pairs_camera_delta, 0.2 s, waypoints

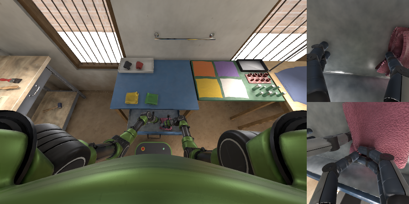R 95 244 1020, -36 43 83, 93 15 33, 0, tips 0 -6 143, 12 9 146, -12 5 144. L 4 218 1053, -3 45 89, 100 2 2, 126, tips 0 72 145, 12 -71 147, -12 -71 146. Base. Head 0 63. Camera 1705, 0 -45 -89

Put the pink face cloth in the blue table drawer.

R: position x=-3 y=+1 z=+4 thumb thumb_x=+0 thumb_y=+3 thumb_z=-2 index index_x=+0 index_y=-5 index_z=-2 middle middle_x=+0 middle_y=+0 middle_z=+0 | L: position x=-2 y=+3 z=+2 rotation rx=-0.1 ry=-1.3 rz=+0.6 grip=-15 thumb thumb_x=+0 thumb_y=-6 thumb_z=+2 index index_x=+0 index_y=+0 index_z=+0 middle middle_x=+0 middle_y=+1 middle_z=+0 | base forward=-1 left=+1 turn_left=+0.0 | head pan=+0.1 tilt=+0.0
